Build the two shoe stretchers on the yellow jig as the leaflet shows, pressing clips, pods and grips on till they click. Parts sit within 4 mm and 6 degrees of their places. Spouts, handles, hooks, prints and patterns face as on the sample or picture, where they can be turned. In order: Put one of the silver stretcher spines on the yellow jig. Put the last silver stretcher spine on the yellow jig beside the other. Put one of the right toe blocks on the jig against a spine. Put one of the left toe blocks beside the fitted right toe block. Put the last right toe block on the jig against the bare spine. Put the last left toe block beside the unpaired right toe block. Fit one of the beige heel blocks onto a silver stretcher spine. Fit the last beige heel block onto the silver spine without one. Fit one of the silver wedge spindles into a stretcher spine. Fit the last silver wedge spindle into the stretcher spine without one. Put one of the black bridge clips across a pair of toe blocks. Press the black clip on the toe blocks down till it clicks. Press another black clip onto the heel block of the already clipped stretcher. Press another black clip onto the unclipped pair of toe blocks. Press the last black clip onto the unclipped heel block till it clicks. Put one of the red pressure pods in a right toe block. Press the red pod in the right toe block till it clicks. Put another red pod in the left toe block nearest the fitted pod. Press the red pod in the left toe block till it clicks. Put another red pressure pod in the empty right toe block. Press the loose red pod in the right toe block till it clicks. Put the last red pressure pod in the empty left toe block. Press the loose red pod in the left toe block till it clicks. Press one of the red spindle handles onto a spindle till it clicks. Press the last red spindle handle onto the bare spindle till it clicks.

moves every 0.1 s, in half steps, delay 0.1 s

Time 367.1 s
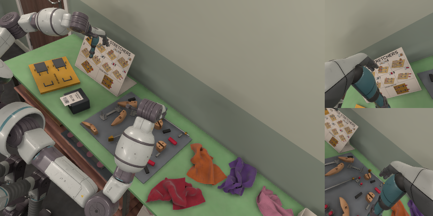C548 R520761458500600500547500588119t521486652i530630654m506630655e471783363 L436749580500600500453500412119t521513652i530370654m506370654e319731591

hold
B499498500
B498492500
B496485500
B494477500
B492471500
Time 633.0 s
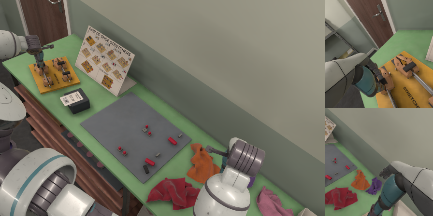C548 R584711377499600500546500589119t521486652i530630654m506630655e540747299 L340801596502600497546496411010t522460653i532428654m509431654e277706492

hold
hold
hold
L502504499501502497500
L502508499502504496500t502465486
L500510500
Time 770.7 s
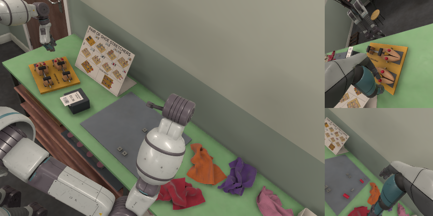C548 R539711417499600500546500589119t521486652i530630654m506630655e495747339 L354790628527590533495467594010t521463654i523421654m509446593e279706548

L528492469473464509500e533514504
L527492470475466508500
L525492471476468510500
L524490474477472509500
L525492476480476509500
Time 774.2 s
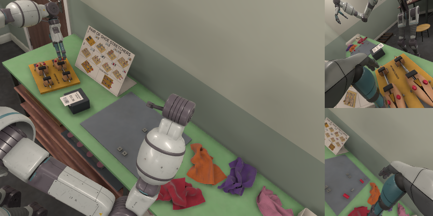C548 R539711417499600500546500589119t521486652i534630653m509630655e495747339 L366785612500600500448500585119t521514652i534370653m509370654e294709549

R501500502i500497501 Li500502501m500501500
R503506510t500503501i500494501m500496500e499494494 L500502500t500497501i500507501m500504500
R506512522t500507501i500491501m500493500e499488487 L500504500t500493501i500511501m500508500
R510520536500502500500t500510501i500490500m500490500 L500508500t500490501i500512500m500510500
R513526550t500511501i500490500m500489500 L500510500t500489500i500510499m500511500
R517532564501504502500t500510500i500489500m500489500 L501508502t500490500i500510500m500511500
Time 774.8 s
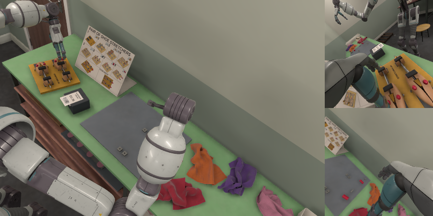C548 R540713421499600500546501589109t522493653i534620655m509624654e495745337 L366786612500600500448500585107t521507653i534381655m509377654e294710549

R522538576501506502500t500511500i500489500m500489500 L500508500t500490500i500510500m500511500
R523546586503506501500t500511500i500489500m500489500 L502512499t500489500i500511500m500511500
R526550594502506499500t500511500i500489500m500489500 L500512500t500488500i500511500m500511500
R527552596502506499500t500511500i500489500m500489500 L502514499t500488500i500511500m500511500
R527552596503508501500t500510500i500489500m500489500 L500514500t500489500i500511500m500511500
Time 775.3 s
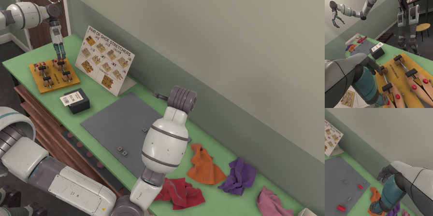C548 R545723441498600499550502586075t522509653i534603655m509606654e498738338 L366789612500600500448500585074t521491653i534398654m509394654e295711549

R523556586504506500500t500509500i500489500m500488500 L501516497t500490500i500511500m500511500
R523558577504506500500t500509500i500493500m500488500e511476519 L501516497t500491500i500512500m500512500
R519566572504506500500t500509500i500494500m500494500e511512538 L501518497502500499500t500491500i500506500m500512500
R520576569504506500500t500509500i500496500m500495500 L502518499t500491500i500504500m500505500
R517592564504506500500t500502499m500498499 L502518499t500491500i500503500m500504500
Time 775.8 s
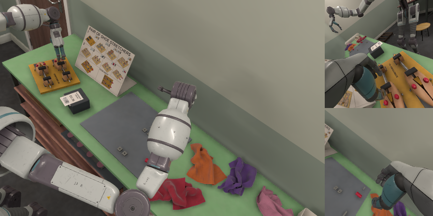C548 R551737461497600500555502583045t521524653i534589655m509589655e502728342 L366792611500600500448500585042t521475653i534414654m509412654e295713549

R515600554502508499500t501513497i499491498m500490498 L502516499t500499500
R512604540502508499500t500501500i500499500m500498500 L502512499t501493498i499507499m500507498
R507606528502506499500t500505500i500497500m500499500 L501512497t500499500i500501500m500502500
R504610519503506501500t499496501i501504501m500503501 L501512497t500496500i500501500m500501500
R502612511502506499500i500502500 L501512497t501490498i500504499m500503499
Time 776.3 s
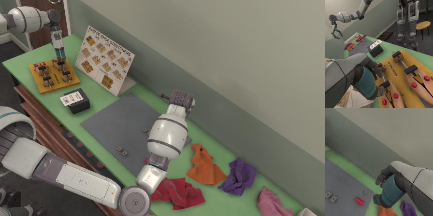C548 R555762474496600501560501580032t522532653i533584654m509584654e501742351 L367797611500600500448500585026t522466652i533420654m509419653e295715549

R501614506502506499500 L502510499t500500501i500499500m500499500
R502612503500508500500i500501500 L500508500t500502501
R501608502501508502500 L500508500i500496501
R500600500 L500506500
R500588500502504499500 L502504499
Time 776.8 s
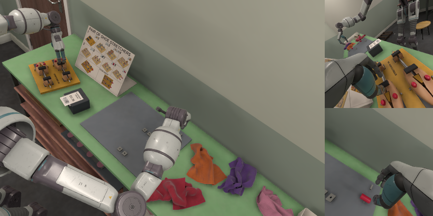C548 R555790475496600502565501576036t521530653i534586655m509586654e497753350 L367799611500600501448500585027t522466653i533418654m509418654e295716549

R500574500502504499500
R500556500500504500500 L500500500
R499542498500502500500
R500524500
hold
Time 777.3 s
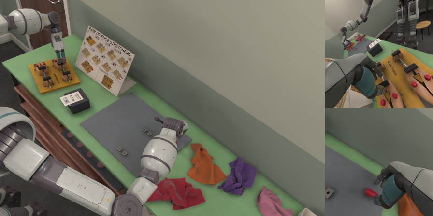C548 R556808475495600503567501574036t521530653i534586655m509586654e493760350 L367799611500600501448500585028t522466654i533417655m509418654e296717549

hold
hold
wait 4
L500498500
hold
hold
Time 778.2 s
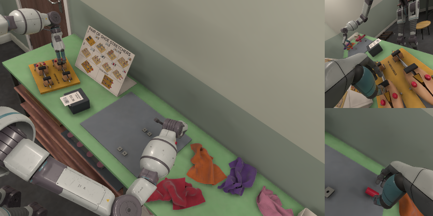C548 R555809475496600503567501574036t521530653i534586655m509586654e493761350 L367799611500600501448500585028t522466654i533417655m509418654e296717549

hold
R500510500 L500508500501502502500
R499520503500502500500 L500518500
R500530504 L502524499
R500532504 L502522499
R501528502 L500518500
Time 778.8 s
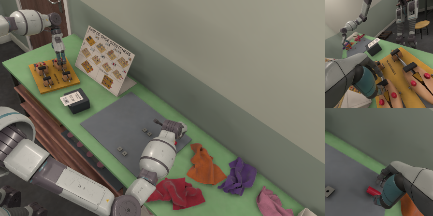C548 R555813476495600503568501573036t521530653i534586655m509586654e492763350 L367802611500600501448499586028t522466654i533417655m509418654e297718549

R500526500 L499516498
R500518500 L500512500
R498512501 L500506500
R500504500
L500500500
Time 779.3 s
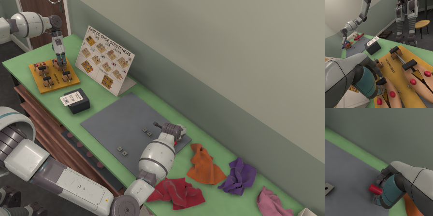C548 R555818476496600503568501573036t521530653i534586655m509586654e491765351 L367806611499600501448499586028t522466654i533417655m509418654e298720549

Rm501501500
Rt500503500i500496500m500497500 Lt500495500i500503500m500502501
Rt500504500i500495500m500496500 L500500500t500493500i500505500m500504501
Ri500495500 Li500505500
Rt500499500i500495500m500496500 Lt500494500i500505500m500505500
Ri500495500m500496500 Lt500500499i500505500m500506500
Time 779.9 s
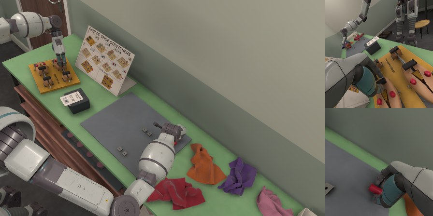C548 R555818476496600503568501573030t521532653i534582655m509582654e491765351 L367806611499600501448499586020t522461654i533422655m509421655e298720549

Ri500495500m500496500 L500500500498500501500i500505500m500506500
Ri500495500m500496500 Lt500498500i500501500m500501500
Ri500495500m500496500 Lt501485496i499504498m500504497
Ri500494500m500496500 Lt503473491i498509496m500508495
Ri500499499m500496500 Lt504466487i498514495m499514493
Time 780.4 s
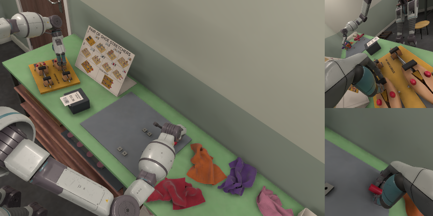C548 R555818476496600503568501573025t521530653i534575655m509577654e491765351 L367806610499600500448499586014t522460654i534425655m509425655e298720549

Rm500496500 Lt503469488i498515495
Rm500496500
Ri500501500m500496500 Lt503471488
Rm500496500
Rt501508499i499499500m500498499
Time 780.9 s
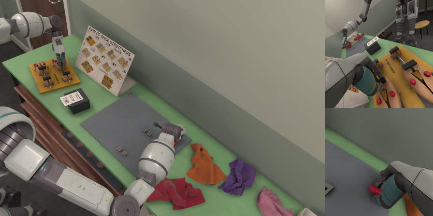C548 R555818476496600503568501573022t521530653i534574654m509571654e491765351 L367806610499600500448499586011t522457653i534425655m509425654e298720549

Rt502520496i498493498m500494497
Rt503531491i498487496m499489494
Rt503531490i498487495m499487493
Rt502531490i498485495m498485493
hold
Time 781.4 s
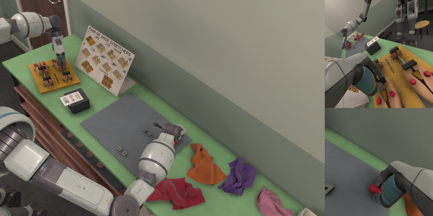C548 R555818476496600503568501573017t522534653i533573654m509570654e491765351 L367806610499600500448499586011t522456653i534425655m509425654e298720549

hold
Rm500484492
L500502500
L500508500
L500512500
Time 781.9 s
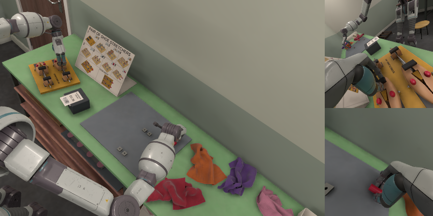C548 R555818476496600503568501573017t521534653i534572654m510571655e491765351 L367806610499600500448499586011t522456653i534425655m509425654e298720549

L500516500
R500500500 L500518500
R501496502
R501486502
R500476504
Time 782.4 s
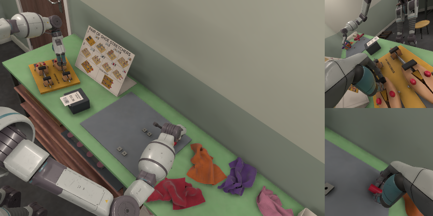C548 R555818476496600503568501573016t521534653i534572654m511571655e491765351 L367806610499600501448499586011t522457653i534425655m509425654e299721549

R500466504
R500460504
R501466502
R501482502
hold
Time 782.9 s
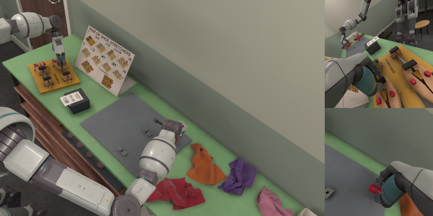C548 R555810476496600503568500573016t521534653i534572654m511570655e493762350 L367806610499600501448499586011t522457653i534425655m509425654e299721549

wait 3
R502500503
R501502506
R501502506t504531490i497487495
hold
hold
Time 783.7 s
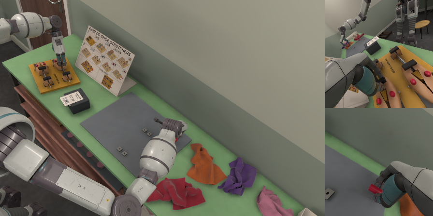C548 R555810476496600503568501573016t521534653i534572654m511570655e493762351 L367806610499600501448499586011t522457653i534425655m509425654e299721549

hold
hold
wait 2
R501488502e505488497
R499472503e510482497
R496452505500502500500
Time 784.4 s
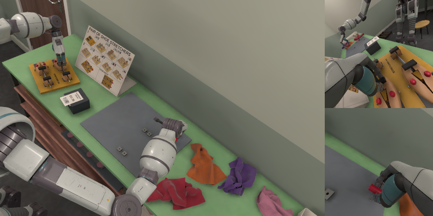C548 R555808476496600503568500573016t522534653i533572654m511570654e493761351 L367806610499600501448499586011t522457653i534425655m509425654e299721549

R483446510i498487495m497483491
R460446523500502500500
R431458536498502501500
R409474547499504503500
R400482550
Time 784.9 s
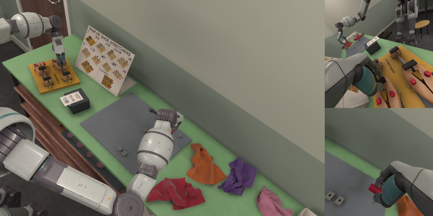C548 R545796481496600503569501572016t522534653i533572654m510570654e495758351 L367806610499600501448499586011t522457653i534425655m509425654e299721549

R394492553500504500500
R394492553500504500500
R394494553
R394498553499502503500
R394502553499504503500
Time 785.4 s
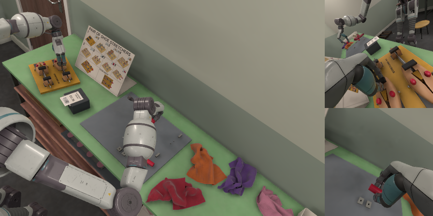C548 R519793494496600504572500570016t522534653i533572654m510570654e493766360 L367806610499600501448499586011t522457653i534425655m509425654e299721549

R395500555e485538565
R395500555500502500500e482536568
R394500553500502500500e478538573
R394504553498504501500e473540576
R394504553498504501500e471538580
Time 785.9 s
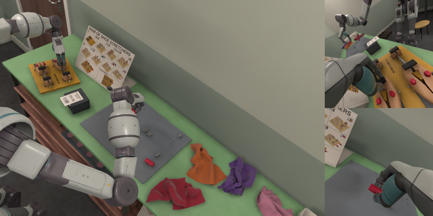C548 R492792507496600504574500567016t522534653i533572654m510570654e488776376 L367806610499600501448499586011t522457653i534425655m509425654e299721549

R394504553e468536584
R394504553500504500500e464536584 L500518500
R395502555e459534587
R395502555501504502500e455530589
R395504555e452528589
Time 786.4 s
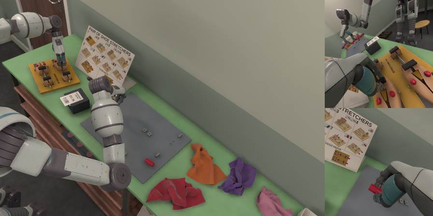C548 R465793520496600504576500565016t522534653i533572654m510570654e480786397 L367806610499600501448499586011t522457653i534425655m509425654e299721549

R395504555498502501500e449524591
R396502557498504501500e446518590
R397504558e444516589
R397504558500504500500e440514587
R398504560e437510586
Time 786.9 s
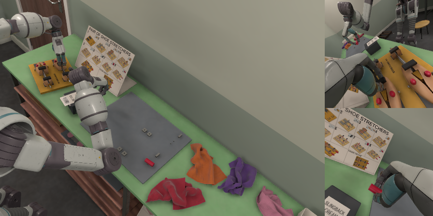C548 R438793534495600504578501563016t522534653i533572654m510570654e467791420 L367806610499600501448499586011t522457653i534425655m509425654e299721549

R399502562500504500500e433506584
R400504564e432502582
R403504567500504500500e429498579
R406504572e446480581
R411508578503504501500e473452584
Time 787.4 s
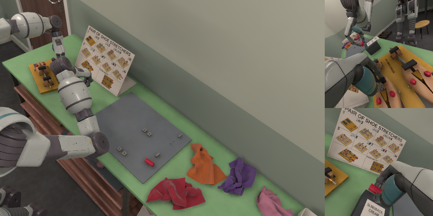C548 R413794549495600504580501560016t522534653i533572654m510570654e450792442 L367806610499600501448499586011t522457653i534425655m509425654e299721549

R420518580t502530490i498488495e492432581
R434538569501504502500e490446562
R453558554e476480535
R473572530e477512504
R489572513501502502500e486524488
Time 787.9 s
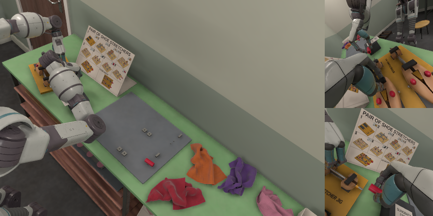C548 R395802566496600504582501558016t522534653i533572654m510570654e443781459 L367806610499600501448499586011t522457653i534425655m509425654e299721549

R499560503e494522482
R503544501e498518485
R504522502e502508492
hold
hold
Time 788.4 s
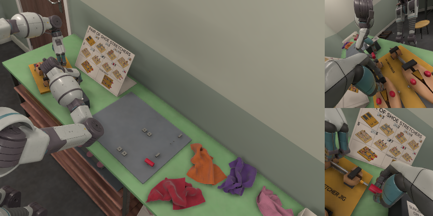C548 R395812566495600505582501557016t522534653i533572654m510570654e441785457 L367806610499600501448499586011t522457653i534425655m509425654e299721549

hold
hold
hold
R501504502
hold
R501504502
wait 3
R497504506m498482490
R493506509
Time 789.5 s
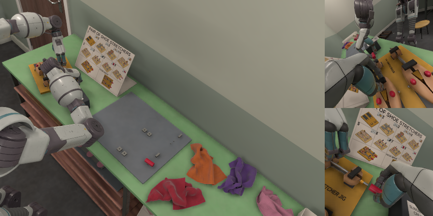C548 R395813566495600505582501557016t522534653i533572654m510570654e441786457 L367806610499600501448499586011t522457653i534425655m509425654e299721549

R493506511
R494504510
R497502511i499489496m495481489
R495502512
R495502515
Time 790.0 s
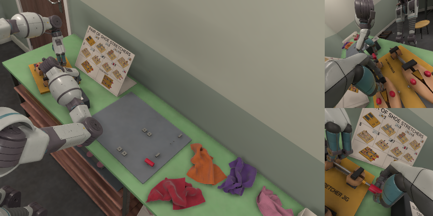C548 R393813568495600505582501557016t522534653i534572654m512570654e439785458 L367806610499600501448499586011t522457653i534425655m509425654e299721549

R492502518
R489502521
R486502520
Rt505532489i497488495m497486493
R489502516
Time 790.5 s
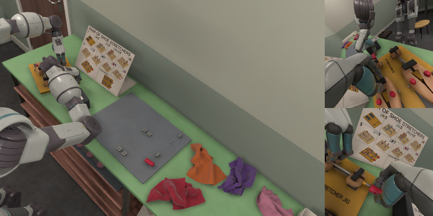C548 R393813570496600504582501557016t519533653i534571654m511570654e438785460 L367806611499600501448498586011t521459653i533427654m508427653e299721549

hold
hold
hold
hold
R492500507
R495500503
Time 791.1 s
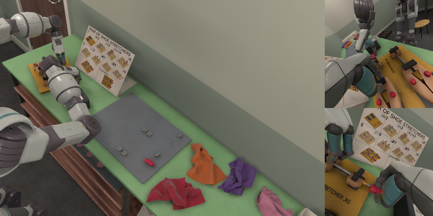C548 R392813571496600505582501557016t518534653i533571653m509571654e437785460 L366806611499600502448498585011t521459653i533428654m508428653e299721549

R498502501
R502502499
R501502497
R501502497
hold
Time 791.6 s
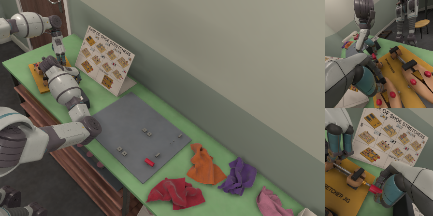C548 R392813570495600505582501557016t520534653i534571654m509571654e438785459 L367806611499600501448498585011t521459653i533427654m508427653e298721549

R501502502
hold
Rt503531490
hold
R501500502503500501500
R503500501509498499500
R502500503509498499500
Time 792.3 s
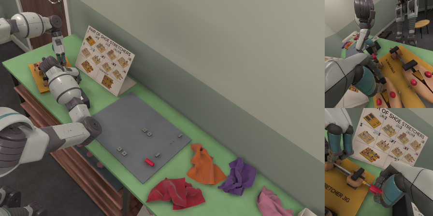C548 R393813569495600506582501557016t520534653i534571654m509571654e438785459 L367806611499600501448499586011t521458653i533427654m508427653e299721549

R500502507
R497500511
R494502513
R491500517
R489502521e492490514
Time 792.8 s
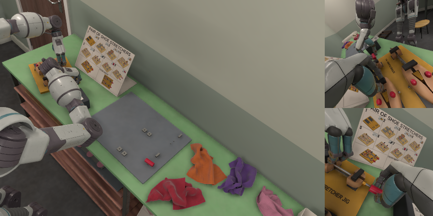C548 R393813570496599509582498557016t518534653i534571654m509571654e439786458 L367806611499600501448498586011t521459653i533427654m508427653e299721549

R487500522
R483500522
R482500520
R483500519
hold
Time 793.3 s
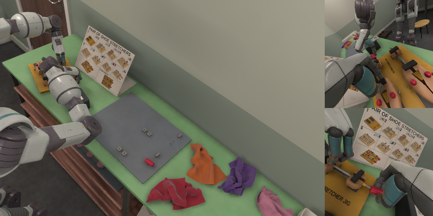C548 R393813572496600509582498557016t514535652i533569653m509572655e438785460 L366806611499600502448498585011t521460653i533429654m508428653e299721549

hold
R487500513503500501500
hold
hold
hold
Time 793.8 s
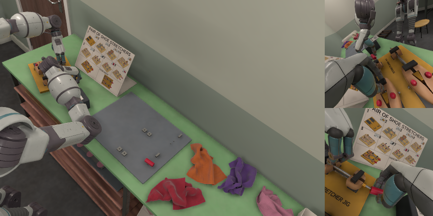C548 R392813572497600509582498557015t513535652i533569653m509573655e438785460 L366806612499600502448498585011t521461653i533430653m508429653e298721549

hold
hold
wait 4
R491500508
R491500505
R495500503
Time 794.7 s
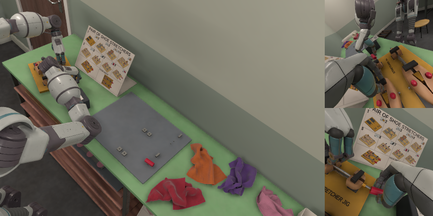C548 R392813572496599510582497557015t513535652i533569653m509573655e438785460 L366806612499600502448498585011t521461653i533430653m508429653e298721549

R498500501
R499500498
hold
R499500503
hold
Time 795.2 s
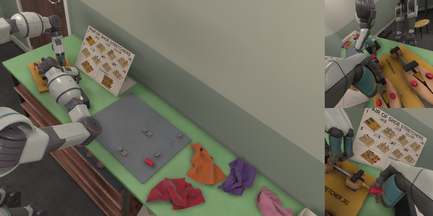C548 R392813571496599510582497557016t515535652i533569653m509573655e438785459 L366806611499600502448498585011t521461653i533430653m508429653e298721549

hold
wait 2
R495500503502508499500
R494500501502516496500
R495502499504520495500
R497502495504522495500
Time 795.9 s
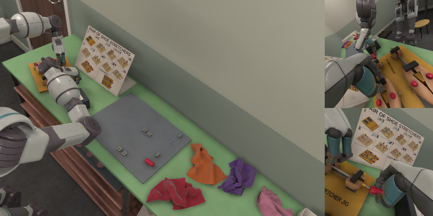C548 R392813571498599511585496553016t515535652i533569653m509573655e437786459 L367806611499600502448498585011t521461653i533429654m508429653e298721549

R498502497502522496500
R496500498502520496500e479498515
R498502501502514496500t505530490m498484493
hold
hold
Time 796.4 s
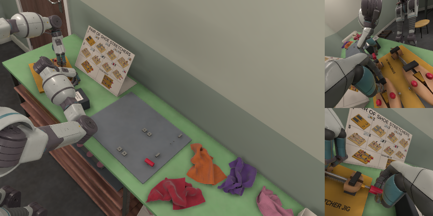C548 R392813569503599514592492538016t516535652i533570653m509572655e432787461 L367806611499600502448498585011t521460653i533429654m508428653e298721549

hold
R501502502499496494500
R502502499501492490500
R499502503500492493500t504530490
R500502507
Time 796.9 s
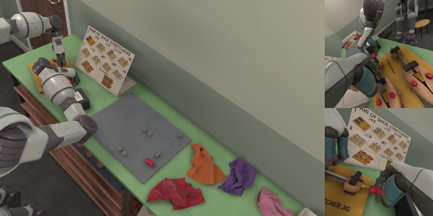C548 R392813569508599515590487541016t516535652i533570653m508572655e433786461 L367806611499600501448498586011t521459653i533428654m508427653e298721549

R497500511
R494502513500500500500
R490502518
R487500522
R485500523
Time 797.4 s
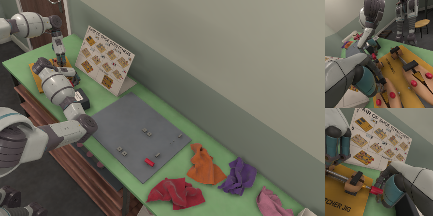C548 R392813571508599514590487541016t513535652i533569653m508573655e432785462 L367806611499600502448498585011t520460653i533429654m508428653e299721549

R485500523t512530491m500482492
hold
hold
R486500515
hold
